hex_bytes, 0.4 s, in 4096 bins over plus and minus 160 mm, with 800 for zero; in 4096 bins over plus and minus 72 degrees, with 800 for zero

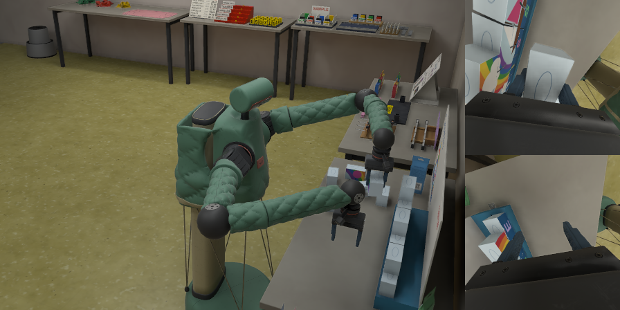R 432 1086 1440, 0 100 0, -92 0 40, 79. L 616 1020 1745, -1 100 0, -97 -1 23, 54. Base. Camera 1334, 0 46 89, 100 -1 0

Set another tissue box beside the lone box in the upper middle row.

7FF8017FF800800800473AEB5F07627FF8008E585A800800800
